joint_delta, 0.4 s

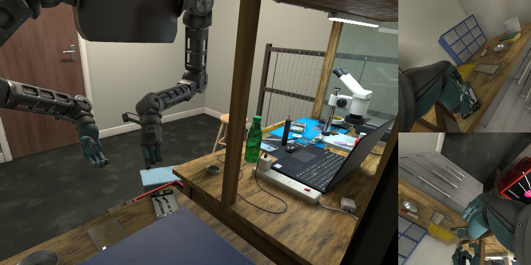R joints 36 46 -136 122 -49 -91 -59, 200 -182 137, 99 17 0, 0 0 -100, 31, tips 15 24 125, 21 69 125, 4 69 125, -12 70 122. L joints -15 12 -54 108 -48 -48 54, 328 -61 127, 33 -10 -94, -89 29 -34, 17, tips 17 -25 106, 17 -70 107, 6 -44 74, -10 -40 66. Torso joints 508. Base. Camera 937 -266 516, -79 48 -39, 51 86 4

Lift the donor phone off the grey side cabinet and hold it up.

R430470578447499523476501t500500500i500500500m500500500r500500500 L524480525475603445451501t500500500i500501500m500500500r500500499 B500500500
